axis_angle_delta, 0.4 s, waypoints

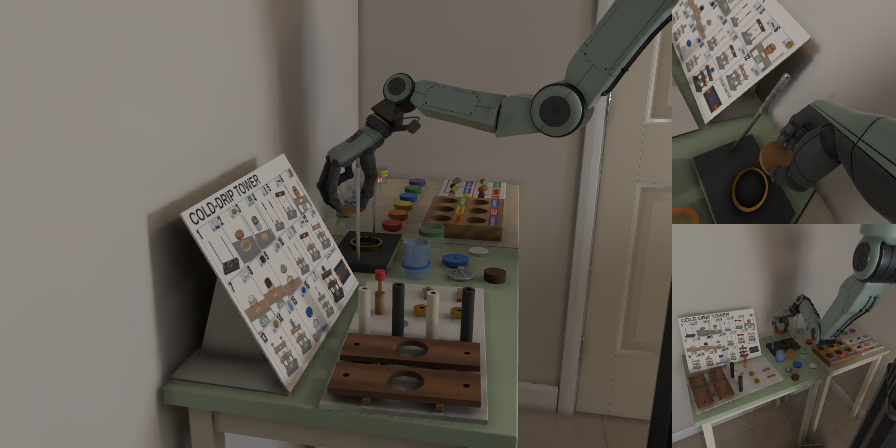R 534 -438 130, 2 0 -100, 100 -8 2, 37, tips 20 29 148, 30 84 149, 8 87 149, -14 52 68. Base. Camera 1053 879 529, -33 -89 -30, -94 35 -1

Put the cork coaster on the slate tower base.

position: -3.6 -0.1 -5.5; rotation: -0.01 0.04 -1.00 9.4; gripper: 2.2; thumb: 0.1 1.1 -0.2; index: -0.1 -0.4 -0.1; middle: 0.0 -0.7 -0.2; ring: 0.0 -0.1 0.1
base: 0.0 0.0 0.0
